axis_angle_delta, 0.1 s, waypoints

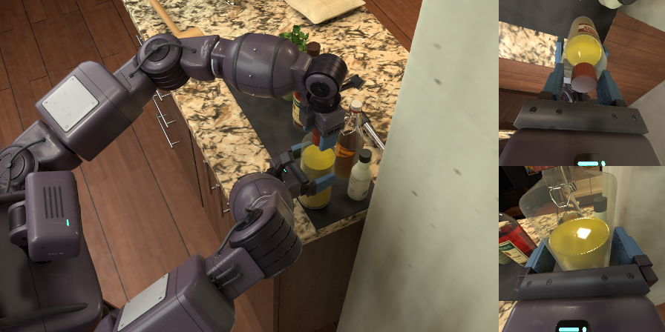R 764 63 143, 100 3 0, 3 -100 1, 94. L 763 66 250, 0 0 -100, 6 -100 0, 55. Camera 316 -601 1198, 23 55 -80, 91 -42 -3

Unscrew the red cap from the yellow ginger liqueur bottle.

right position: 0.2 0.0 -0.1; rotation: -0.47 0.55 0.69 0.4
left position: 0.1 0.0 -0.2; rotation: -0.14 -0.32 0.94 0.5
